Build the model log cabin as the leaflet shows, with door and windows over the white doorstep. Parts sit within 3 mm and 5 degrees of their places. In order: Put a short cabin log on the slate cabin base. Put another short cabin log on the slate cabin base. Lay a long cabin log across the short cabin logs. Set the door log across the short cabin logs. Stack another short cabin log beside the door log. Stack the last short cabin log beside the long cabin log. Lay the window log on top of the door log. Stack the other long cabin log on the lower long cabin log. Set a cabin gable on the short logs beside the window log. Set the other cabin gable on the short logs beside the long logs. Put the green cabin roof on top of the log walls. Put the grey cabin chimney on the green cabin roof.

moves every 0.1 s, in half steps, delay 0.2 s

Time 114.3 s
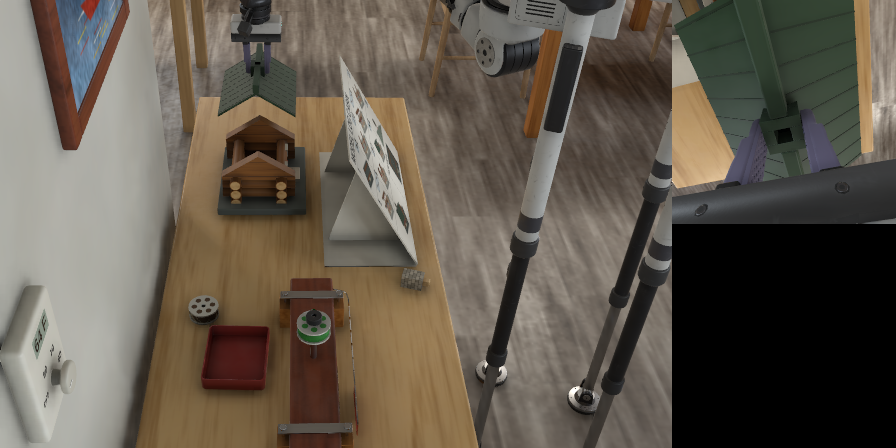C539 R453718658500600500400500497032e533658694

R465522435
R480528464498498501500
R491518487
R497506497500500500500
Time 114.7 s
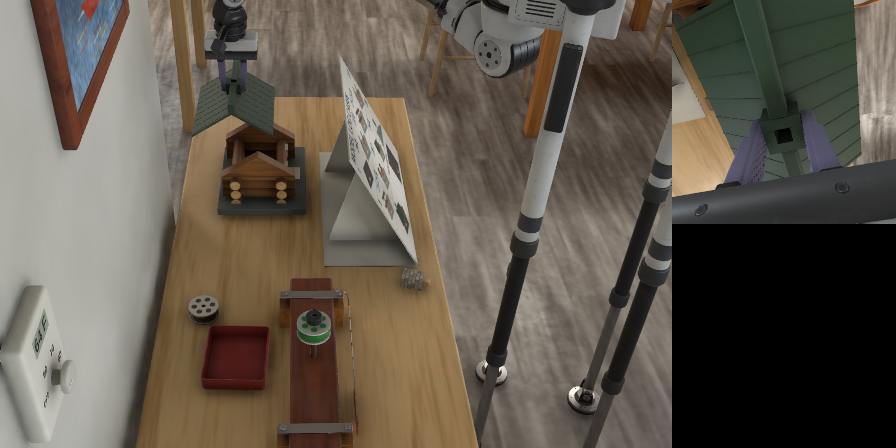C539 R443720641500600501400500496032e523661685

hold
hold
R516500488
R535502473
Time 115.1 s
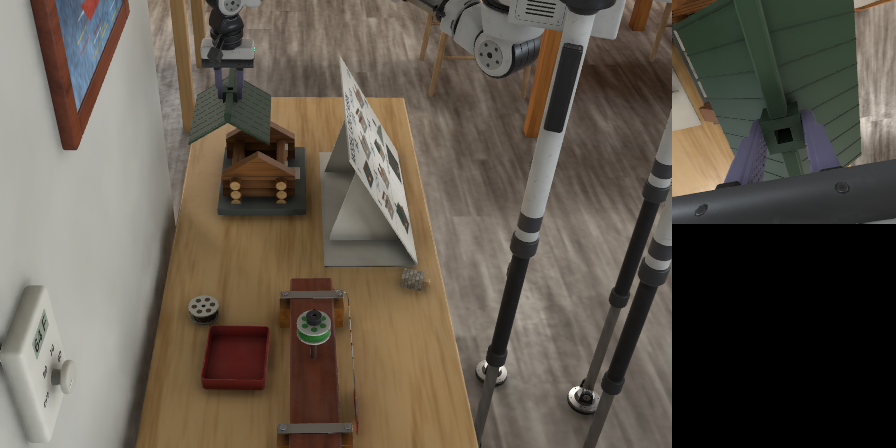C539 R443722640500600500400500495032e522661684

R548506458e512492511
R555512450e511492509
R553526451499502498500e507502508
R545536461e507506508
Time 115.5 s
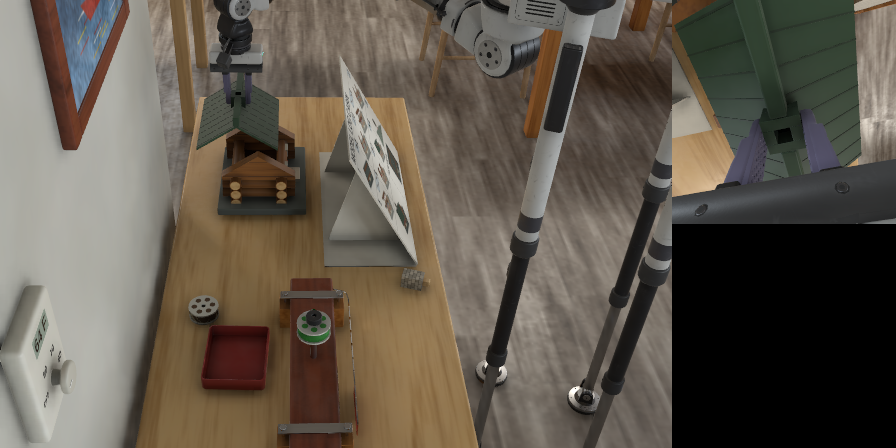C539 R450723633499600501400500495032e525660687

R530540474
R515538487
R506530495
R503522500
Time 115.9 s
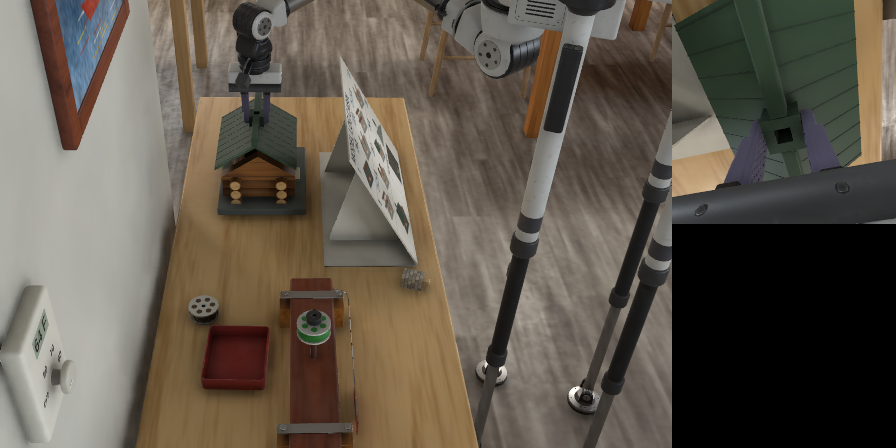C539 R459731626500600500400500496032e525663688

R500518500
R500516500500500500519
R500508500
hold
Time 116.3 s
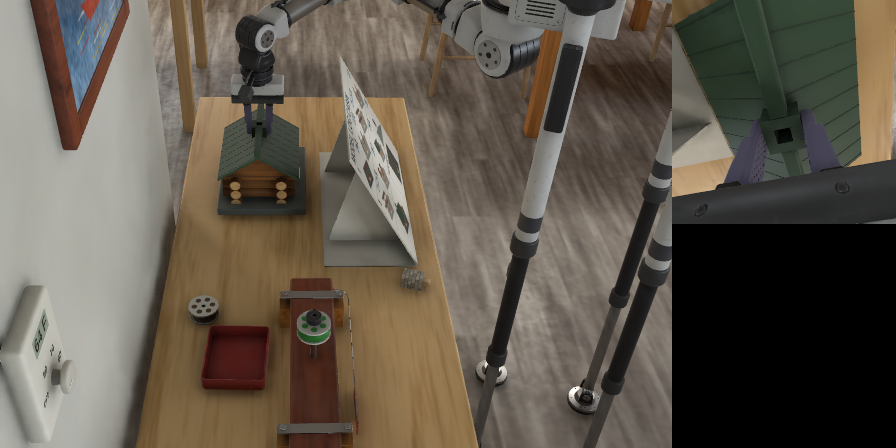C539 R459736625500600500400500496032e525665688

hold
hold
hold
hold
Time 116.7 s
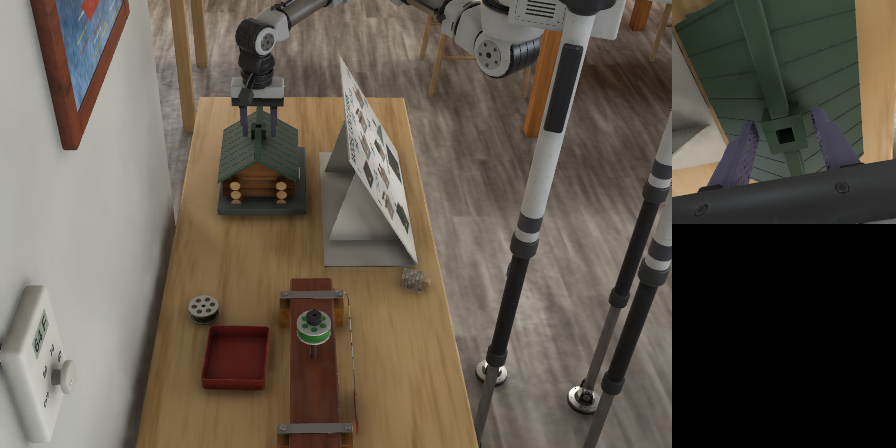C539 R459737625500600500400500496051e525666688

hold
R500476500
R503448497e508468501
R515424484498508501500e511452498
R532412467497518500500e513450497
R554412446497528500500e513448494
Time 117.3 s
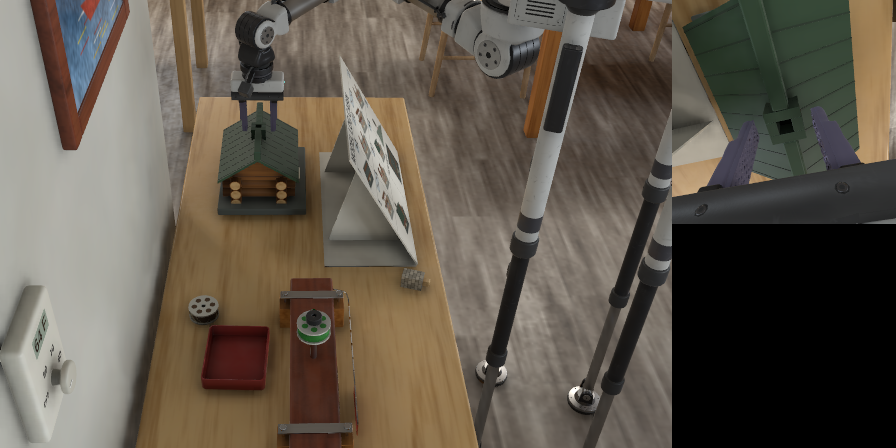C539 R460729625500600500400500497051e526660688

R569420430496536498500e511452491
R578428419494542500500e502476490
R583436415494544500500e491498489
R586442416494546500500e486496483
